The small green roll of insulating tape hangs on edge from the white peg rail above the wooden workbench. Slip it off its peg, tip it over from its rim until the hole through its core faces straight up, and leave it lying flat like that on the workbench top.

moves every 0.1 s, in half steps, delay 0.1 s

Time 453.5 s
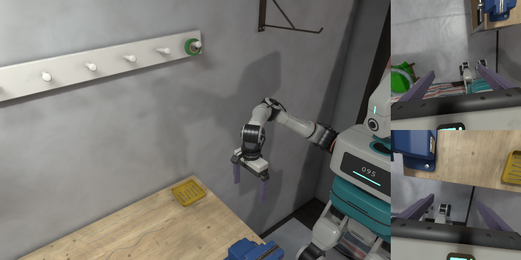C531 R542684440500600500445500584128e573630508 L631631354500600500445500584128e695600369

hold
R500496500 L500496500
R500486500e500486500 L500486500e500486500
R500472500e500470500 L500472500e502470500
R500460500e500460500 L500460500e500460500
R500452500e500456498 L500450500e496458501
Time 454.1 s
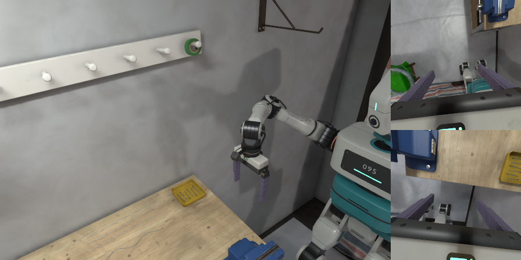C531 R542679440500600500445500584128e573626507 L631627354500600500445500584128e695597370

R500448500e500454498 L500448500e495454507
R500454500e500456498 L500454500e499456504
R500456500e500458500 L500456502e499456506
R500458500e500458500 L500458500e500458502
R500460500e500458500 L500460500e500458498
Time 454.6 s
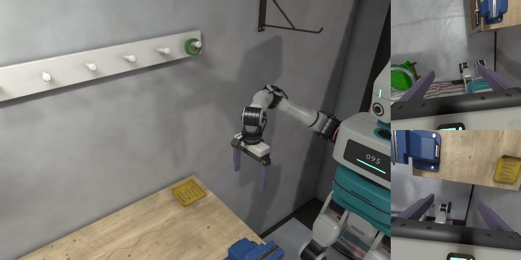C531 R542666440500600500445500584128e573614507 L631614354500600500445500584128e694585371

R500462500e500460500 L500462498e503460494
R500460500e500458500 L500460498e501460496
R500458500e500458500 L500458500e500458500
R500456500e500458500 L500458502e500458502
R500460500e500460500 L500460502e501460496
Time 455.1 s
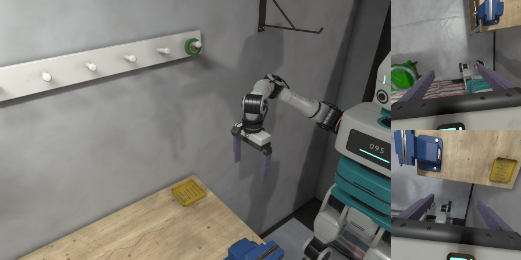C531 R542654440500600500445500584128e573601507 L631601354500600500445500584128e694571370

R500470500e497462504 L500470500e507460493
R500486500e497476504 L500484498e507472495
hold
hold
hold
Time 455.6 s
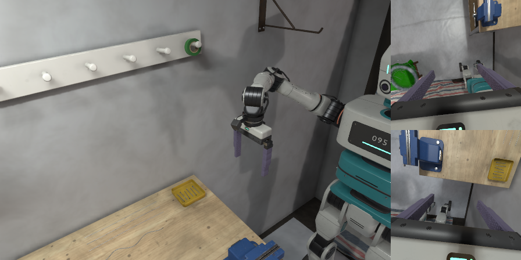C531 R542650440500600500445500584128e573595508 L631597354500600500445500584128e695565369

R500496500
hold
R494496501501502504500
R481492505502506511500
R466486508503512517500
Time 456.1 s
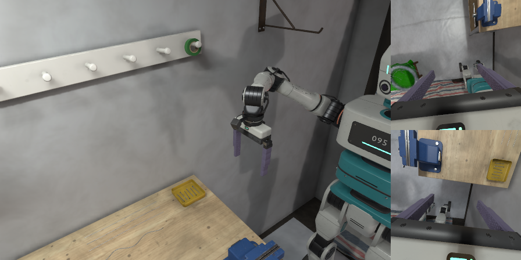C531 R541649440497600501447498585128e573595508 L631597354500600500445500584128e695565369

R453478512506516523500
R444470514507520530500
R442466518506522532500 L500500500
R443462522506520532500
R445460524506520532500
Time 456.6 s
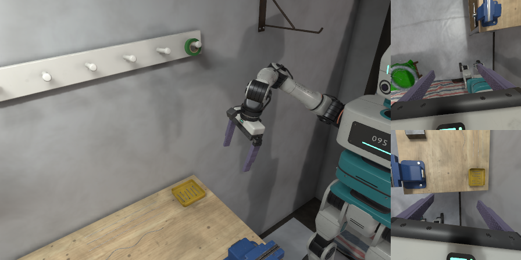C531 R527642444474596508464483592128e575591506 L631597354500600500445500584128e695565369

R447456525506520532500
R449454525506520532500
R452450526506522532500e519476485 L500500500
R456448528508522532500
R460444529508520532500
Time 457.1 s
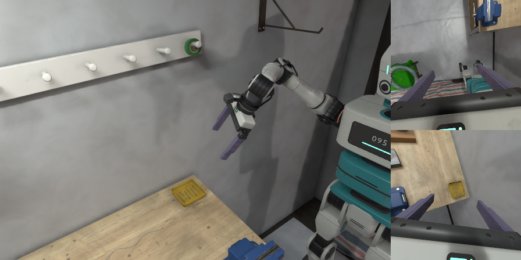C531 R513630451450584521490470595128e579586504 L631597354500600500445500584128e695565370

R462442531507520530500
R464438532506520532500
R467438533508520532500
R474436532508520532464
R476434532506522532500
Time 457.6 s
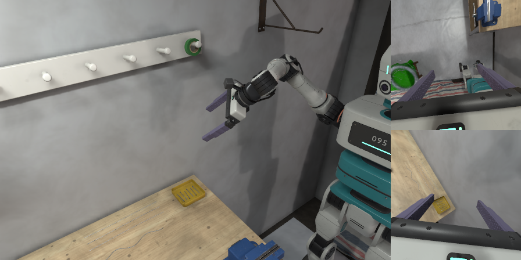C531 R503612461433563539521465591128e584581499 L631597354500600500445500584128e695565370

R479432535506522532500
R484432534508520532500
R488430532508520532500e505498487
R492430533506520532500
R496430532507520530500
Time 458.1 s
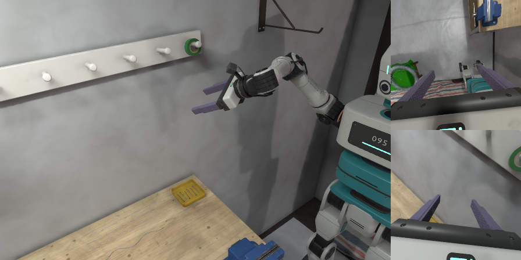C531 R499595469427541555546469583092e586579496 L631597354500600500445500584128e695565370

R502428533508522532500
R507428530508522532500
R509430528506520532500e499504484
R511430529506520532500e497506485
R515432529509522530500e499504482
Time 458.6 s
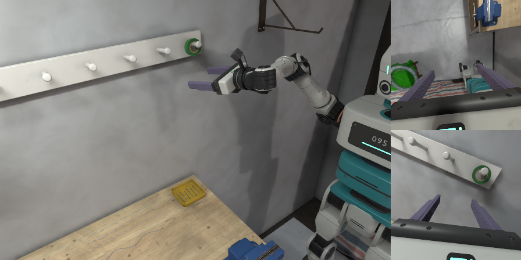C531 R501573478432514572570483569092e588579490 L631597354500600500445500584128e695566370

R520434524509520530500e497506481
R523438521507520530500e497508483
R521446518505518525500
R518460514505512519500
R513476507504508511500
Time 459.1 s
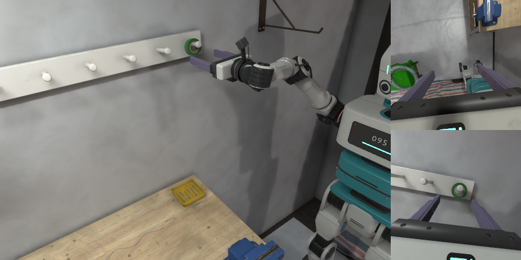C531 R506559483444496583583498556092e588580486 L631597354500600500445500584128e695565370

hold
R500500500502500502500
hold
R500500502500500500500
hold
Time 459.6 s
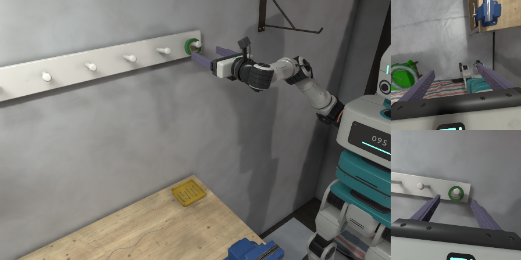C531 R507557484446493584584500554092e588580485 L631597354500600500445500584128e695565369

R498500502
R489500514
R480500533
R470498549
R465496557e480510539
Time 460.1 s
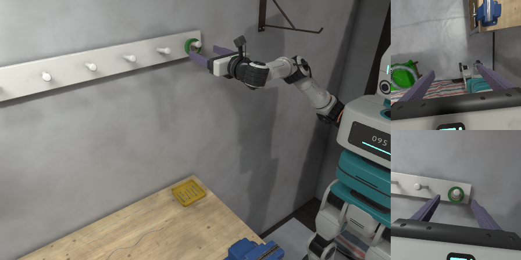C531 R503557490446493584584500554092e587580489 L631597354500600500445500584128e695565369

R468496551
R472498542500500500460
R480496529500500500460
R486498522500500500460
R493498513500500500460
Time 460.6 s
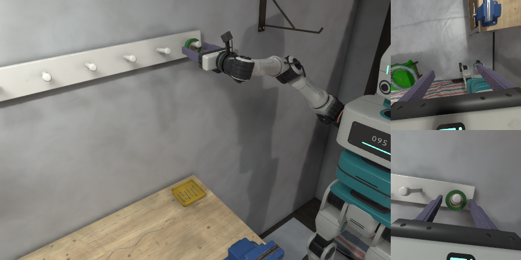C531 R497556500446493584584500554069e584582494 L631597354500600500445500584128e695565370

R497500506500500500460
R500500500500500500490
R500500498502500500490
R500500498502500500490
hold
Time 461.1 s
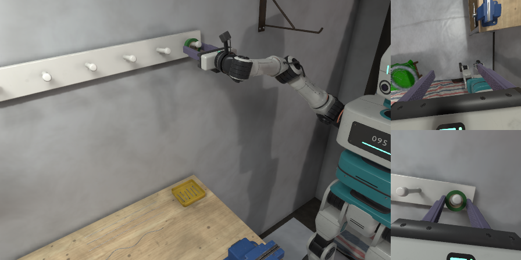C531 R496556501446493584584500554061e584582495 L631597354500600500445500584128e695565370

hold
hold
hold
hold
R500490500
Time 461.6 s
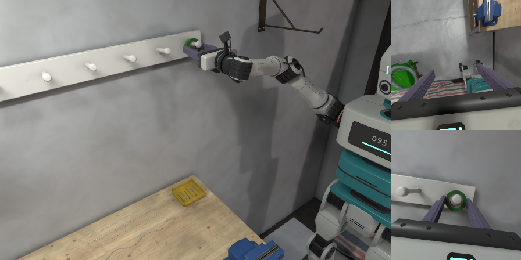C531 R496556501446493584584500554061e584582495 L631597354500600500445500584128e695565370

R502482498
R508484489
R514490478
R520494467
R526494458
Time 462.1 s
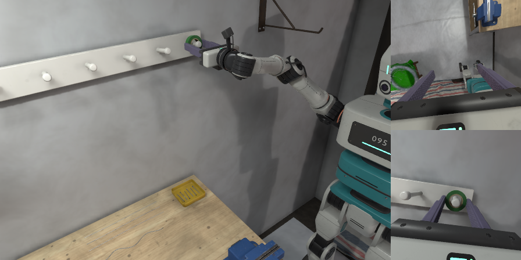C531 R498553498446493584584500554061e585581493 L631597354500600500445500584128e695565370

R527494454
R529494457
R525494462
R522494468
R512496480
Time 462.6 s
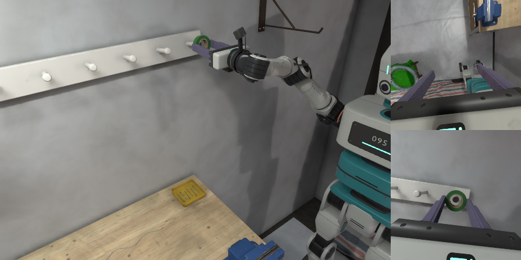C531 R505551487446493584584500554061e587580485 L631597354500600500445500584128e695565370

hold
hold
hold
R496524497498498500500
R493552493494498497500
